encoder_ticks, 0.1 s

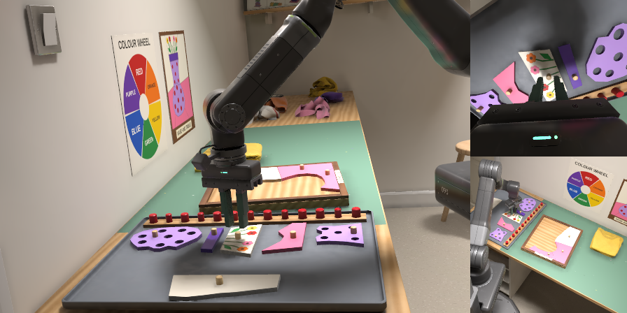R joints -1 56 76 0 48 -51, 624 -50 52, 0 0 -100, 79 -61 0, 21. Torso joints 430. Base. Camera 733 960 420, -12 -97 -23, -98 14 -10
2031,2681,2916,2051,2596,1469,21,430,0,0,2048

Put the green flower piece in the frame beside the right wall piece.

2031,2682,2917,2052,2593,1469,21,430,0,0,2048
